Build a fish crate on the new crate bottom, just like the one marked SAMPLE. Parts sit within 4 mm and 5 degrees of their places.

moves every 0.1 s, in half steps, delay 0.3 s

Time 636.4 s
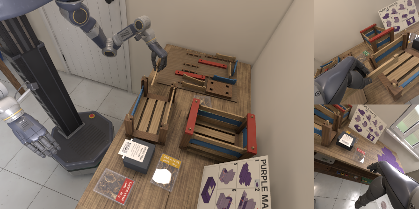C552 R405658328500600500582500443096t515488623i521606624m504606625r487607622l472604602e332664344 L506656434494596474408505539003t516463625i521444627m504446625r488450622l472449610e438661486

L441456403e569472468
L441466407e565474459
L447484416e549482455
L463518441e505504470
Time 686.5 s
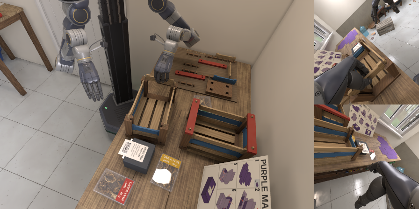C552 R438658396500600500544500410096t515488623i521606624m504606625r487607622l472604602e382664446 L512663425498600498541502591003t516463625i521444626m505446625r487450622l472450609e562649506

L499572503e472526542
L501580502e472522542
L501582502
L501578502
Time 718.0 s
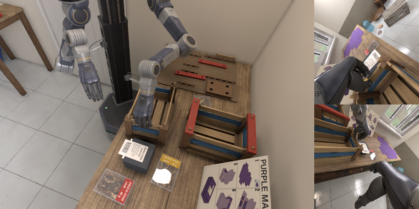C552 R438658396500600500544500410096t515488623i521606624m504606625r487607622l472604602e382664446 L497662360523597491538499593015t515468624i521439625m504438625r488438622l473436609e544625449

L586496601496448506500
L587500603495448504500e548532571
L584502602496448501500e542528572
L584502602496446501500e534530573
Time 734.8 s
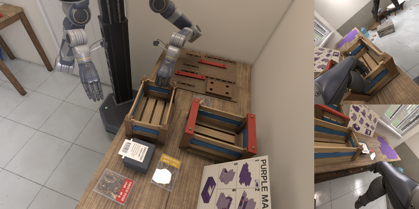C552 R438658396500600500544500410096t515488623i521606624m504606625r487607622l472604602e382664446 L514671425492600498539505592012t515465624i521438625m504440625r487443622l472441609e565645515

hold
hold
L499470503r501500500
L501440504500498500500t500501500i500499500m500499500r501499500
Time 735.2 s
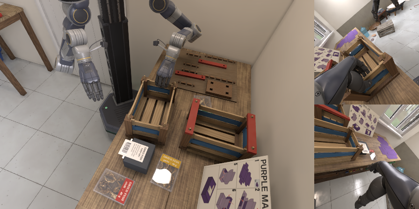C552 R438658396500600500544500410096t515488623i521606624m504606625r487607622l472604602e382664446 L513671425492600498539506592014t515468624i521438625m504439625r487438622l472436609e565645515

L516424508500490500500
L537424517500476500500t500502500i500498500m500498500r500498500l500498500
L569446533499454498500t500502500
L600472544501436497500t500503500i500497500m500497500r500497500l500497500e491496573
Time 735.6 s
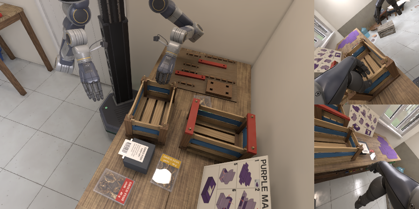C552 R438658396500600500544500410096t515488623i521606624m504606625r487607622l472604602e382664446 L515660426492600497536506593016t515468624i521438625m504438625r488437622l472436609e568641512

L615488549502428499500e481502581
L617494550501424497500t500503500i500497500m500497500r500497500l500497500e475504571
L617496550503424497500e476504557
L617496550504424499500t500503500i500497500m500497500r500497500l500497500e482502542
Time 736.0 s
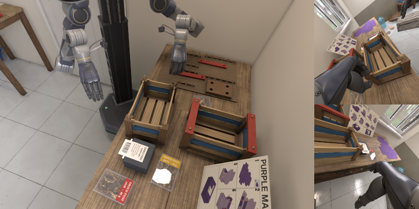C552 R438657396500600500544500410096t515488623i521606624m504606625r487607622l472604602e382664446 L535652434494600494494505600021t515471624i521435625m504435625r488434622l472433609e567640525

L619498549504424499500e490500528
L619496549504424499500t500504500i500497500m500496500r500497500l500497500e496496517
L619496549504424499500e504490505
L620496551504422499500t501504500i500497500m500497500r500497500l500496500e512488497
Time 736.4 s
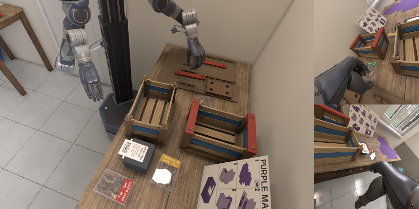C552 R438658396500600500544500410096t515488623i521606624m504606625r487607622l472604602e382664446 L561651444498600494440504580027t514474624i521432625m504432625r488431622l472430609e562640535

L619496549504422499500e519484488
L619496549504424499500t500503500i500497500m500497500r500497500l500497500e523480482
L621496548502424499500t500502500e525478477
L621494548502424499500t500503500i500497500m500497500r500497500l500497500e528476467
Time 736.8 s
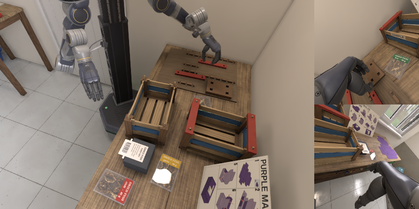C552 R438658396500600500544500410096t515488623i521606624m504606625r487607622l472604602e382664446 L587650455501600496406502534034t515478624i521429625m504429625r488428622l472426609e564638535

L619494549503424501500e532470461
L619496549503424501500t500504500i500496500m500497500r500496500l500496500e534464456
L619496549504424500500e534460450
L616498548503424501500t500503500i500497500m500497500r500497500l500497500e533458442
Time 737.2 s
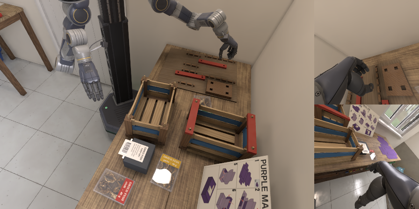C552 R438657396500600500544500410096t515488623i521606624m504606625r487607622l472604602e382664446 L614649466501600498403501477040t515481624i521426625m504426625r488425622l472423609e570633529

L604508544502432499500e528460441
L593520538502442499500e523462439
L568534529502456499500
L535548516501476497500
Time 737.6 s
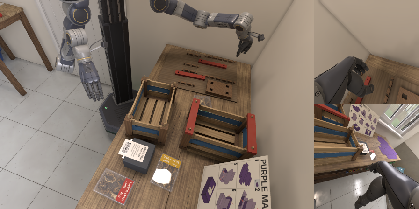C552 R438658396500600500544500410096t515488623i521606624m504606625r487607622l472604602e382664446 L639650476500600500429500430046t515484624i521422625m504422625r488422622l472420609e577624518

L512542508501490497500
L501520504
hold
hold
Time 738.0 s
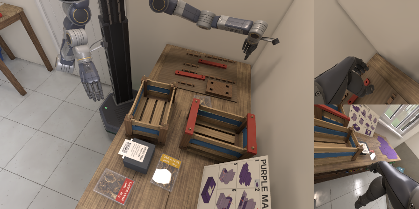C552 R438657396500600500544500410096t515488623i521606624m504606625r487607622l472604602e382664446 L649658480500600500446500416047t515484624i521422625m504422625r488422622l472419609e578622510

hold
hold
hold
L496498500
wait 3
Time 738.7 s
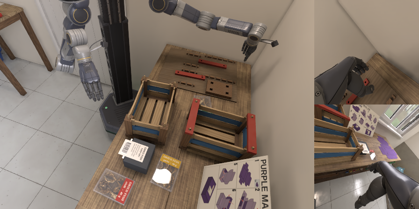C552 R438657396500600500544500410096t515488623i521606624m504606625r487607622l472604602e382664446 L649659480500600500446500416047t515484624i521422625m504422625r488422622l472419609e578622510

B499495504
B498484516
B496469530
L489490500 B495456542
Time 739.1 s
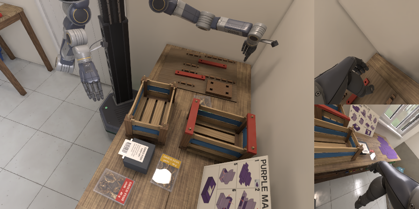C552 R438657396500600500544500410096t515488623i521606624m504606625r487607622l472604602e381664446 L648659480500600500446500416047t515484624i521422625m504422625r488422622l472419609e577622510

B494447549
B494445551
B495449548
B496459540
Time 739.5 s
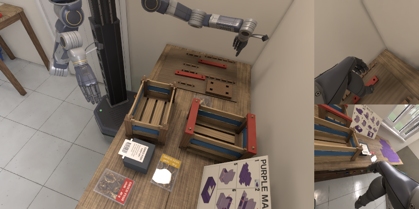C552 R434657389500600500555500416096t515488623i521606624m504606625r487607622l472604602e372664432 L632659497500600500457500410047t515484624i521422625m504422625r488422622l472419609e559623519

B497472528
B498487514
hold
hold
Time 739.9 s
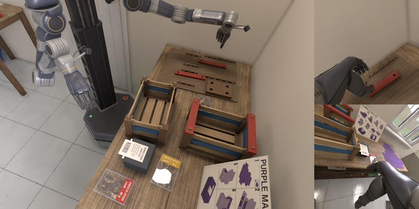C552 R430658380500600501564500424096t515488623i521606624m504606625r487607622l472604602e364664416 L614658512500600501468501405047t515484624i521422625m504422625r488422622l472419609e539622525

hold
hold
hold
hold
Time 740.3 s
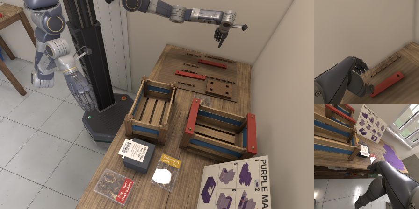C552 R431657381500600500565500424096t515488623i521606624m504606625r487607622l472604602e364664415 L614659514500600500469500405047t515484624i521422625m504422625r488422622l472419609e538622526

hold
hold
L498526501
L497556499
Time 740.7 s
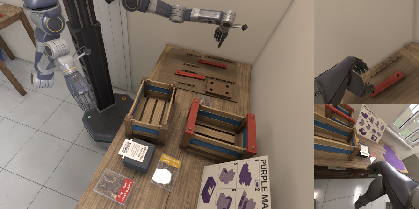C552 R430657381500600500565500424096t515488623i521606624m504606625r487607622l472604602e364664415 L614659513500600500469500405047t515484624i521422625m504422625r488422622l472419609e538622526

L497590499
L497610499
L497600499
L497570499e493518488
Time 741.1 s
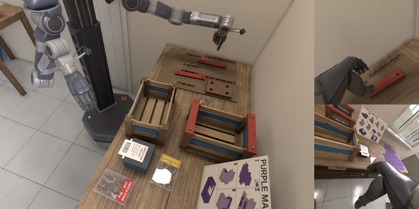C552 R430657381500600500565500424096t515488623i521606624m504606625r487607622l472604602e364664415 L614671513500600500469500405047t515484624i521422625m504422625r488422622l472419609e536628524

L497534499
hold
hold
L498498501
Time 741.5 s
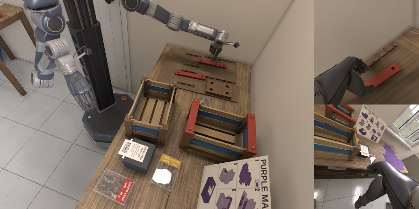C552 R431657381500600500565500424096t515488623i521606624m504606625r487607622l472604602e364664415 L614687513500600500469500405047t515484624i521422625m504422625r488422622l472419609e534633521

hold
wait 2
L497522497500502500500
L498546494
L497554497
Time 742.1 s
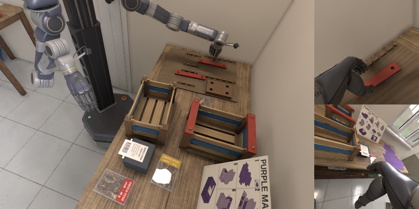C552 R431657381500600500565500424096t515488623i521606624m504606625r487607622l472604602e364664415 L614687513500600500469500405047t515484624i521422625m504422625r488422622l472419609e534633521

L497546499
L496528501
hold
L498498501
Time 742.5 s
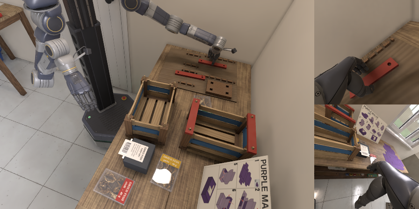C552 R431658381500600500565500424096t515488623i521606624m504606625r487607622l472604602e364664415 L614698512500600500468500405047t515484624i521422625m504422625r488422622l472419609e533636518

Lt500495500i500504500m500504500r500505500l500504500
Lt500494500m500505500l500505500
Li500504500r500505500
L498498501t500496500i500504500m500505500r500506500l500505500
Lt500496500i500504500m500505500r500506500l500505500
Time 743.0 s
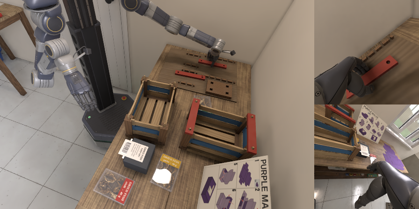C552 R430657381500600500565500424096t515488623i521606624m504606625r487607622l472604602e364664416 L614700512500600500468500405043t515482624i521424625m504424625r488424622l472421609e533636517

Li500504500m500505500r500506500l500505500
Lt500496500i500504500m500505500r500506500l501505500
Lt500501500i500504500m501500500r500501500l501505500
Lt500496499i500501500m500501499r500502499
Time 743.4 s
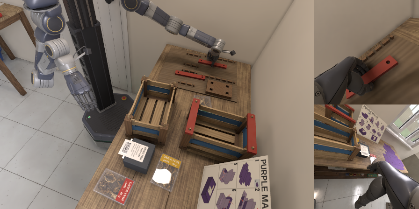C552 R431657381500600500565500424096t515488623i521606624m504606625r487607622l472604602e364664415 L614700512500600500468500405033t515477624i521429625m504430625r488431622l472428609e533636517

Lt501488497i500503499m500502499r500502499l500502500
Lt501480495i500507498m500505498r500503499
Lt501479495i499509498
Li499510498m501506499l500501500
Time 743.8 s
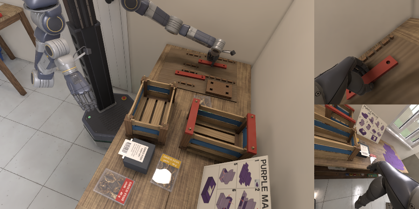C552 R430657381500600500565500424096t515488623i521606624m504606625r487607622l472604602e364664415 L614700512500600500468500405032t515478624i521431625m504431625r488433622l473433609e533636517

hold
Lm500507498
hold
hold
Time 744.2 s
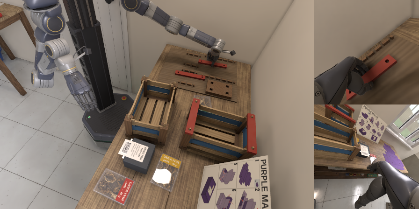C552 R430657381500600500565500424096t515488623i521606624m504606625r487607622l472604602e364664415 L614700512500600500468500405029t516475624i521430625m504432625r487433622l473434609e533636517

hold
L497470499
L497442499
L498426501
L496422501e506478521
L494418496500504500500t499481495m501506498e509476522
